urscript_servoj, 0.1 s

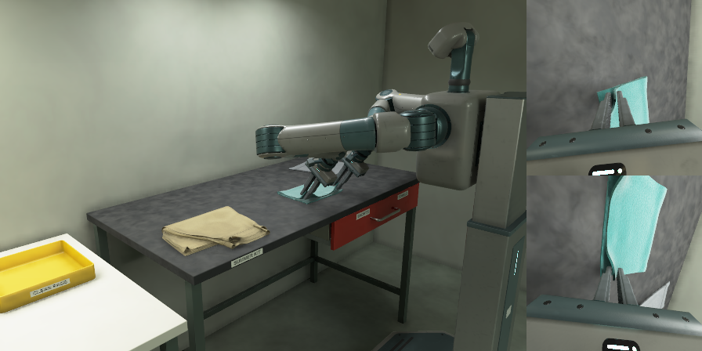R joints 93 18 -115 128 -135 86 32, 551 -50 893, 57 -3 -82, 82 -5 57, 14. L joints 85 40 -106 134 38 -83 9, 563 153 894, 57 -3 -82, 82 -5 57, 14. Torso joints 707. Base. Camera -485 1417 1432, 69 -67 -27, -70 -71 -2
servoj([1.6299, 0.3161, -2.0116, 2.2413, -2.3486, 1.5059, 0.5629]) # right
rq_move(227) # right
servoj([1.4794, 0.6958, -1.8536, 2.3382, 0.6621, -1.4462, 0.1516]) # left
rq_move(227) # left
set_torso([0.707])
set_base([0.000, 0.000, 0.0000])

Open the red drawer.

servoj([1.6338, 0.3140, -2.0067, 2.2494, -2.3354, 1.5121, 0.5654]) # right
servoj([1.4826, 0.6987, -1.8505, 2.3486, 0.6724, -1.4498, 0.1547]) # left
